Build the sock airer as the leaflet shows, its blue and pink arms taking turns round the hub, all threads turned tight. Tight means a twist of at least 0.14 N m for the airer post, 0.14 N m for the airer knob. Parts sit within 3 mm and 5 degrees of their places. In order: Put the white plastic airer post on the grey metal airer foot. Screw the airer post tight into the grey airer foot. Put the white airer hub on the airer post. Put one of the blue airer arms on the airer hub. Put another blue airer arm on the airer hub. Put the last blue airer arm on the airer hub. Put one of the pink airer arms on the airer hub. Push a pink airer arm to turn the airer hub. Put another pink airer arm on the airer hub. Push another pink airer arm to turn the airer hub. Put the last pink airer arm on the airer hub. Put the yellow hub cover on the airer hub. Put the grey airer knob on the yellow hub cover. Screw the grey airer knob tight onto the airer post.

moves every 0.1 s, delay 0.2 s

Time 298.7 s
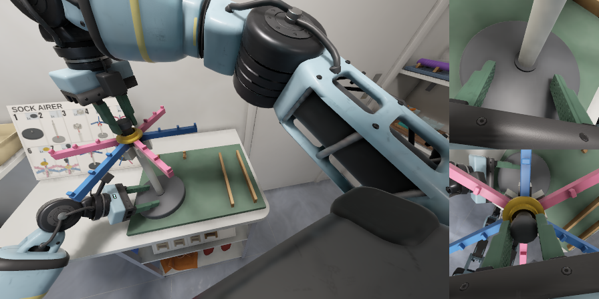C542 R438553322500600500561500580030e512514308 L436617319562556555567500425070e391608215 E474543

R500500500500555500500e502491496
R500500500500554500500
R500500500500554500500
R500499501500554500500
R500499500500554500500
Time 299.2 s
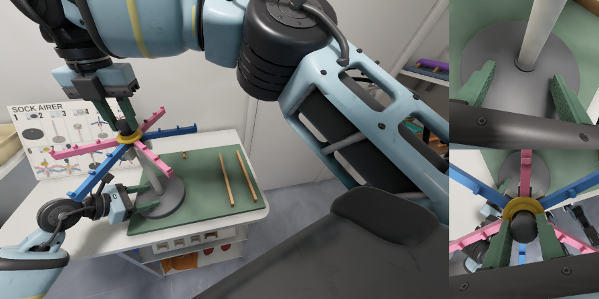C542 R438553322500600500599500489030e512510307 L435618319562556555567500425070e391608215 E474543

R500499500500555500500
R500499500500555500500
R500499500500552500500
R500499500500539500500
R500500501500525500500
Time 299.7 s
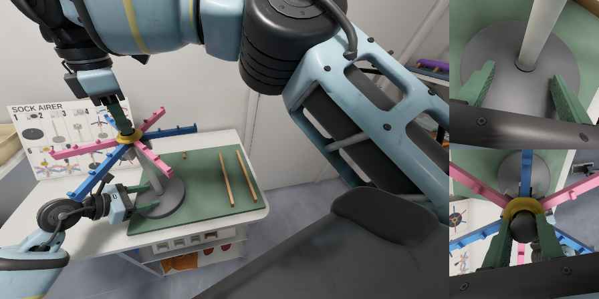C542 R438553322500600500543499410030e512508305 L436618319562556555567500425070e391608215 E474543

R500500501500512500500
hold
hold
R500500500501492500510
R500500500501482500508
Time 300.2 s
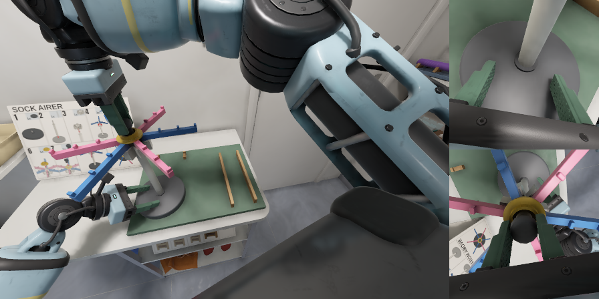C542 R438553322500600499521499402030e512507304 L436618319562556555567500425070e391608215 E474543

R500500501500467500500
R499500501500453500500
R499501501500447500500
R500501500500445500500
R500500500500446500500
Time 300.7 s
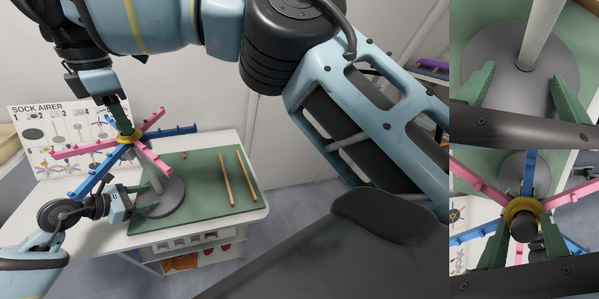C542 R438553322500600500578500437038e512509306 L435618319562556555567500425070e391608215 E474543

R500500501500446500500
R500500501500445499500
R500501500500446500500
R500501500501446500500
R500500501501446500500
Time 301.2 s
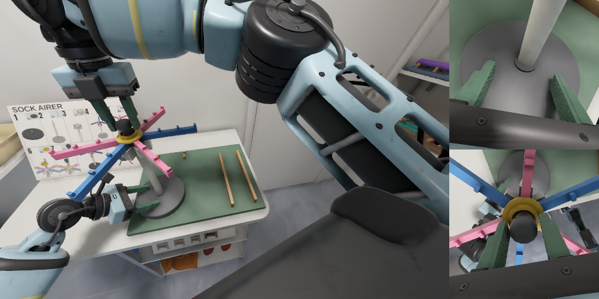C542 R438553322500600500590500544038e512513308 L436618319562556555567500425070e391608215 E474543

R499500500500445500500e499503501
R499501500500445500500
R500500500500446500500
R500500501500446499500
R500500501500445500500
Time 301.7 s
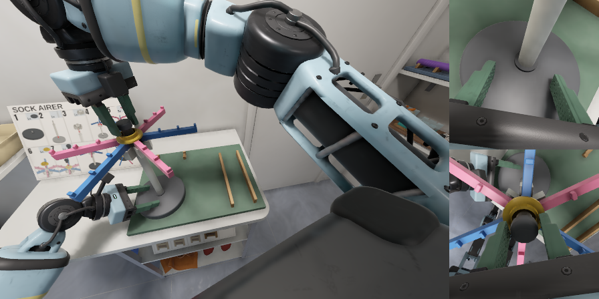C542 R438553322500600500519500598038e512515309 L435618319562556555567500425070e391608215 E474543

R500501500500445500500
R500500501500446500500
R500501501500446500500
R500501500500446500500
R500500500501446500500
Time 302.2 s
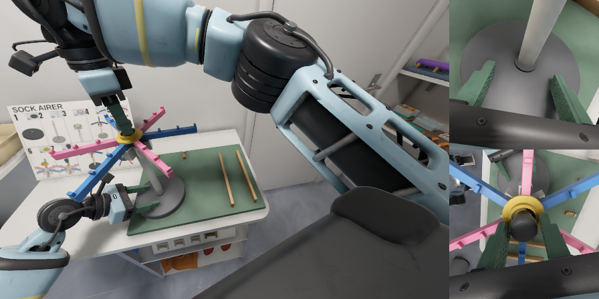C542 R438553323500600500425500567038e511518310 L435618319562556555567500425070e391608215 E474543

R499500500501446500500
R500501501500445499500
R500501500500445499500
R499500500500446500500
R500500501500446500500
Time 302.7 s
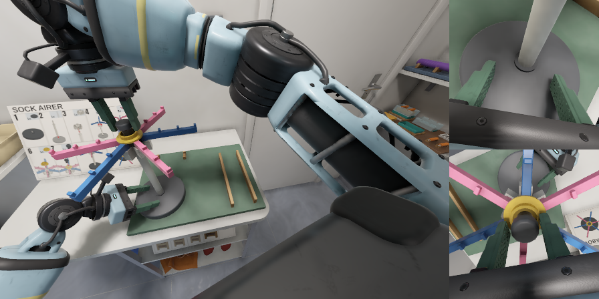C542 R438553322500600500405500470038e511520310 L435618319562556555567500425070e391608215 E474543

R500500501500448500500
R500500501500460500500
R500500500500477500485
R500501500500496500500
R500501501500513499500
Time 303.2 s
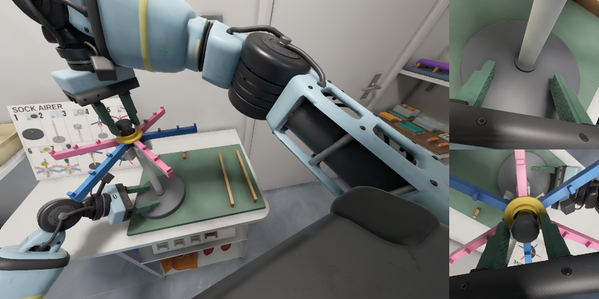C542 R438553322499600500454499411032e511521311 L435618319562556555567500425070e391608215 E474543

R500501501500532499500e500494497
R500501501500545500500
R500501501500551500500
R500501501500552500490
R500501501500552500500
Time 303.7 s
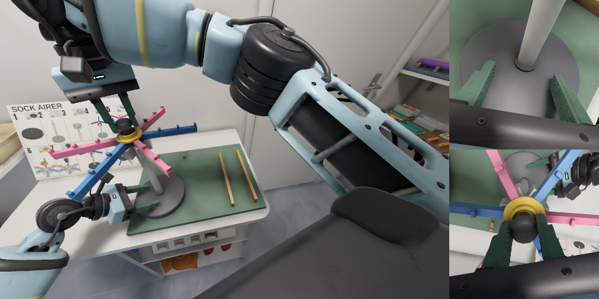C542 R438553322500600500411500453030e511518310 L436617319562556555567500425070e390608215 E474543

R500501501500551500500
R500501501500551500500
R500501501500552500500
R500501501500552500500
R500501501500551500500
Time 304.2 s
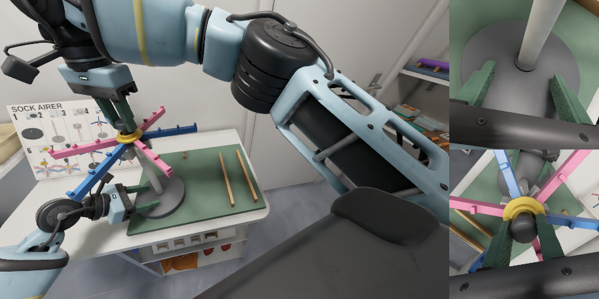C542 R438553322500600500412500547030e511517309 L436617319562556555567500425070e391608214 E474543

R500501501500551500500
R500501501500552500500
R500501501500551500500
R500501501500551500500
R501500501500552500500
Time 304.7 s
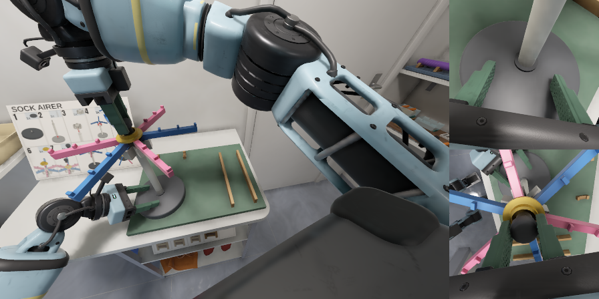C542 R438553322500600500489500599030e512515309 L436617319562556555567500425070e391608214 E474543

R501500501500552500500
R500500501500551500500
R500500500500551500500e502492497
R500500500500551500500
R500500500500552500500
